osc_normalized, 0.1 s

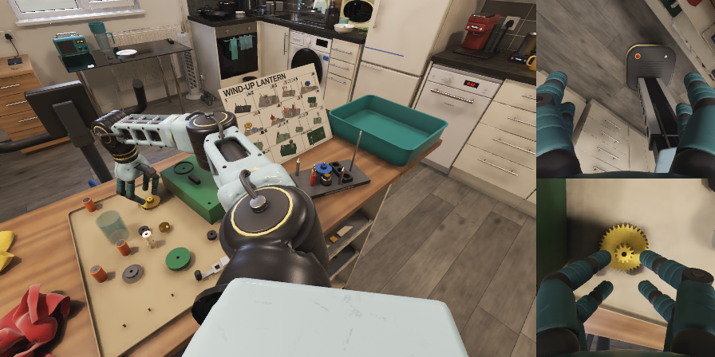R 495 -567 38, 0 0 -100, 35 94 0, 27, tips 19 -22 131, 19 22 131, -19 22 131, -19 -22 131. L 329 227 281, 0 0 -100, 0 -100 0, 112, tips 19 66 131, 19 -66 131, -19 -66 131, -19 66 131. Base. Head -83 41. Camera 63 -84 564, 9 -75 -66, -99 -12 0

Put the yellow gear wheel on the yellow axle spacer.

[0.000, 0.000, 0.000, 0.000, 0.000, 0.000, 0.70, 0.000, 0.008, 0.000, 0.000, 0.000, 0.000, 0.000, 0.000, 0.000, 0.000, 0.000, 0.000, 0.000, 0.000, 0.000, 0.000, 0.000, 0.000, -1.00, 0.000, 0.000, 0.000, 0.000, 0.000, 0.000, 0.000, 0.000, 0.000, 0.000, 0.000, 0.000, 0.000, 0.000, 0.000, 0.000, 0.000]
